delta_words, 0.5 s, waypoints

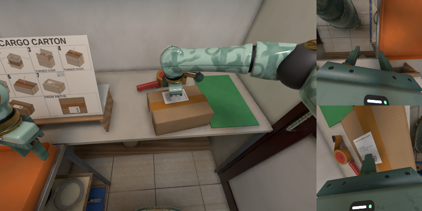R 75 428 431, 15 94 32, 3 32 -95, 0. L -359 397 148, -4 99 -16, -98 -1 17, 55. Base. Head 0 50. Camera 589, 0 77 64, 100 0 0

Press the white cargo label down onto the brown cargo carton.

R right 27 down 7 away 19 tipaway 5 ccw 25 tipright 26 open 1 L right 0 B500500500
